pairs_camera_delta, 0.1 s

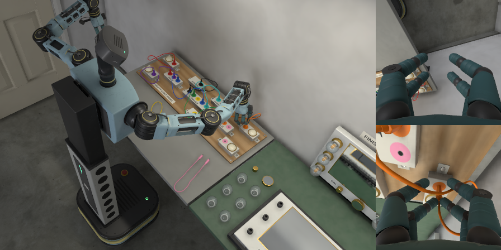R 296 -20 1855, 16 73 67, 57 -62 54, 27, tips 19 -22 131, 19 21 131, -19 10 128, -19 -8 128. L -485 -511 1969, 6 57 82, -38 -74 55, 33, tips 19 25 131, 19 -25 131, -19 -25 131, -19 24 131. Base. Camera 1500, 7 -61 -79

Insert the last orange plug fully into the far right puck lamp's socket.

R: position x=+0 y=+1 z=-2 rotation rx=-0.1 ry=-0.1 rz=+0.0 grip=+5 thumb thumb_x=+0 thumb_y=-3 thumb_z=+0 index index_x=+0 index_y=+3 index_z=+0 middle middle_x=+0 middle_y=+22 middle_z=+3 ring ring_x=+0 ring_y=-25 ring_z=+4 | L: position x=-2 y=+0 z=+0 rotation rx=+0.0 ry=+0.1 rz=+0.0 index index_x=+0 index_y=+0 index_z=+0 ring ring_x=+0 ring_y=+0 ring_z=+0 | base forward=+0 left=+0 turn_left=+0.0
